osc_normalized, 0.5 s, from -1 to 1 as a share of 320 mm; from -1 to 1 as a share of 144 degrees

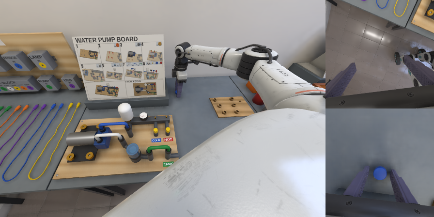R 549 -440 18, 0 0 -100, -87 50 0, 56. L 330 430 270, 0 0 -100, 0 -100 0, 128. Base. Head -34 49. Camera 135 -44 510, 54 -37 -76, -56 -83 0

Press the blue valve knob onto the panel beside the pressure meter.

[-0.001, -0.001, -0.001, 0.000, 0.000, 0.000, 0.71, 0.000, 0.000, 0.000, 0.000, 0.000, 0.000, -1.00, 0.000, 0.000, 0.000, 0.000, 0.000]
